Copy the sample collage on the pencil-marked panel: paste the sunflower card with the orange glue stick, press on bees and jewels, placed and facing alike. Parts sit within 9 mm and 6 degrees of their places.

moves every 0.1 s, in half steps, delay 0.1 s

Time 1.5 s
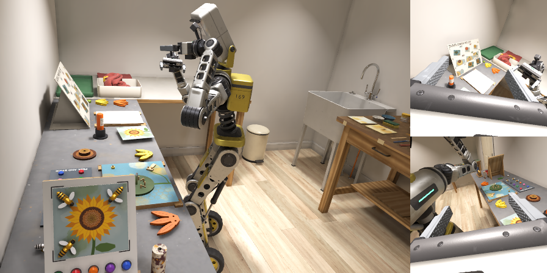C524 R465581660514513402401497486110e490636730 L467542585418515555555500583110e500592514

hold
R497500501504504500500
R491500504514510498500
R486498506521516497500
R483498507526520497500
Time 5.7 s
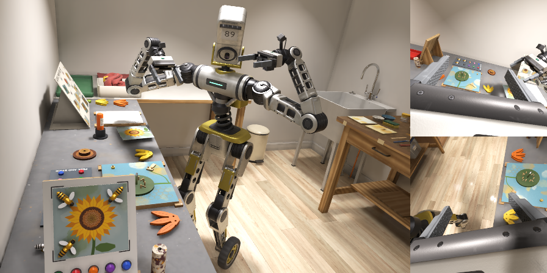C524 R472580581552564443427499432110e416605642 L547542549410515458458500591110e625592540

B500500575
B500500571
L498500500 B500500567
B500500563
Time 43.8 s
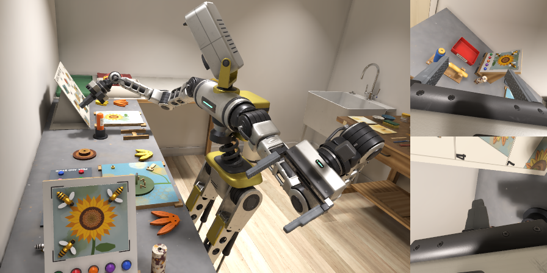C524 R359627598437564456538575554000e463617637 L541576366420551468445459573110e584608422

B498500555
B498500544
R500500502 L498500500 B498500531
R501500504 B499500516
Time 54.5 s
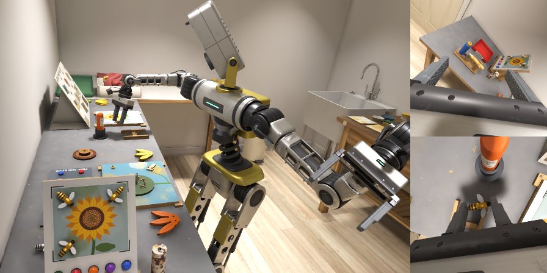C524 R405645611482595475420501560044e483591649 L571576370426551456434459563110e607608435

R499500607498484502500
R497502607500482502500
R493504605500482502500e486504498
R490514596498486502500e475510495
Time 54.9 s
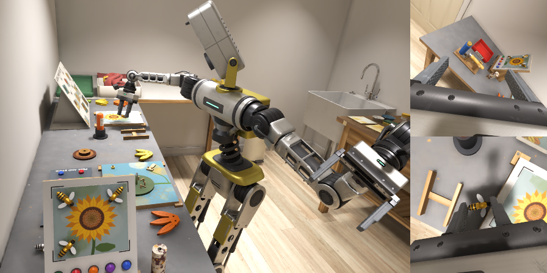C524 R405645635484594471413500550044e486591650 L571576370426551456434459563110e607608435

R490526579498488502500
R493540547
R496548517502496500500
R498542502
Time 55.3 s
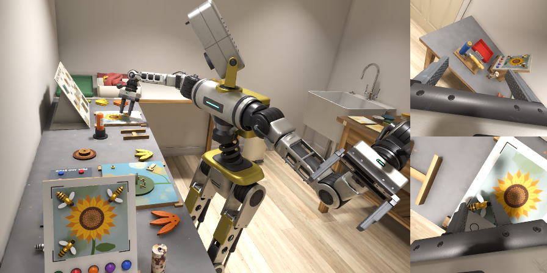C524 R404650651485594468409500542044e481593649 L571576370426551456434459563110e607608435

R500532500
R500518498
R500506498500500500510
R500504500500500500509
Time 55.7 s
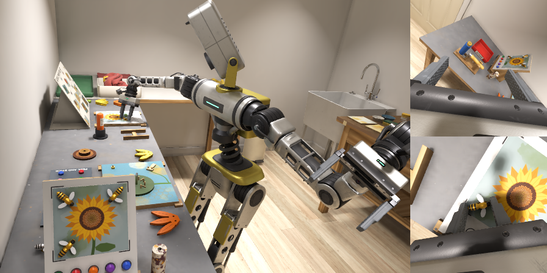C524 R404657652486594469409500541044e480594648 L571576370426551456434459563110e607608435

hold
hold
R500496500
R500482500
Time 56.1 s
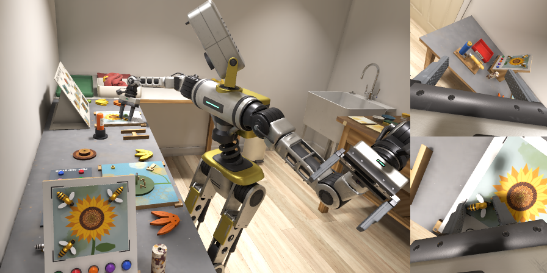C524 R404657651486594469409500541053e480594648 L571576370426551456434459563110e607608435

R500468498
R497474494
R497490490e500504500
R497498492
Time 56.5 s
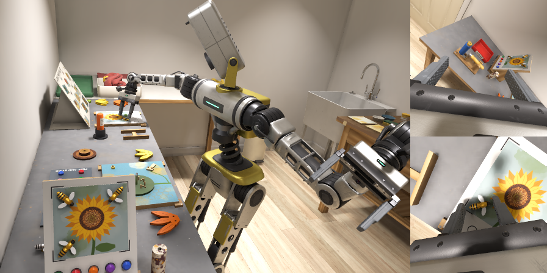C524 R403652651486594469409500541053e480593648 L571576370426551456434459563110e607608435

hold
hold
R500500500500500500460
R500500500500500500460
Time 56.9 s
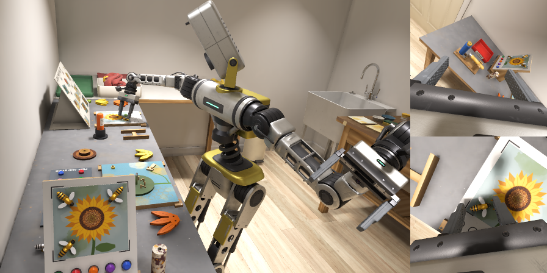C524 R403652650486594469409500541051e480594648 L571576370426551456434459563110e607608435

R500500500500500500464
hold
hold
hold
hold
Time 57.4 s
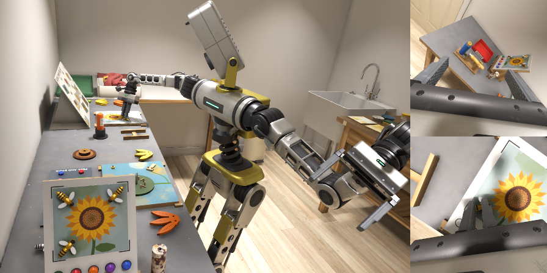C524 R403652650486594469409500541013e480593648 L571576370426551456434459563110e607608435

hold
hold
hold
R500514500
R498526500
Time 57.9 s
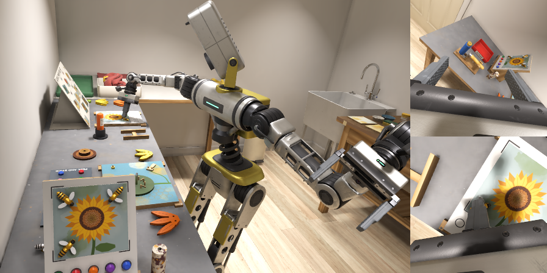C524 R403652650486594469409500541000e480593648 L571576370426551456434459563110e607608435

R498520500
hold
hold
R500480498
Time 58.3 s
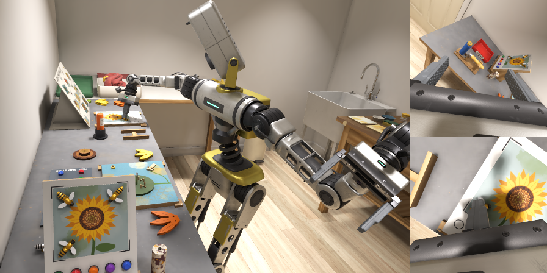C524 R403654650486594469409500541000e480594648 L571577370426551456434459563110e607608435

R500450486500498500540
R503442449498494500540e515490504
R507454413496492500540e514502502
R507472395496488500516e510504501
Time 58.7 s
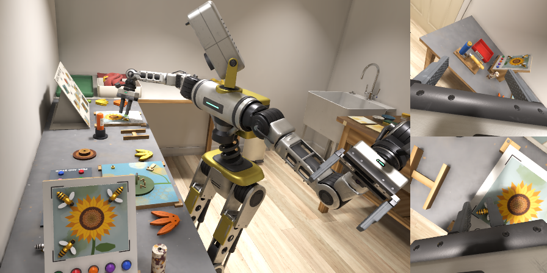C524 R404645643487594468408500539040e481592649 L571576370426551456434459563110e607608435

R506482391496488500500e502502500
R508490388496488500500
R508490387496486500500
R508492388496486498500
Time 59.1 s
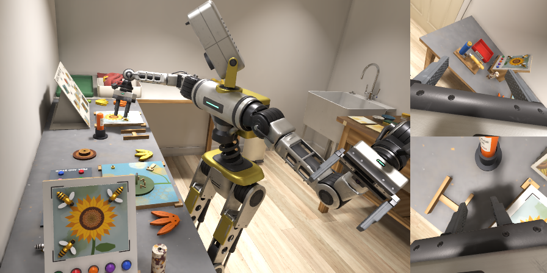C524 R405641619489593465405501530046e483592649 L571576370426551456434459563110e607608435

R508494388496488498500e471496495
R508494388496488500500e465502492
R508494388494486501500
R508496388494486501500
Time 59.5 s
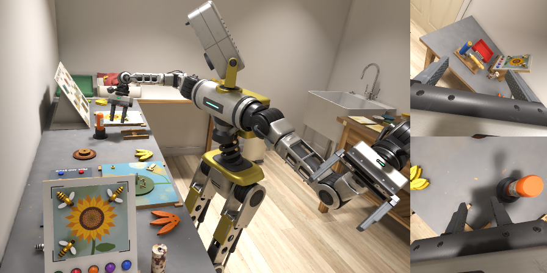C524 R407640595493592462402501521046e476591648 L571576370426551456434459563110e607608435

R508496388496488500500
R508498388496488500500
R508498388496488500500
R508498388496488500500
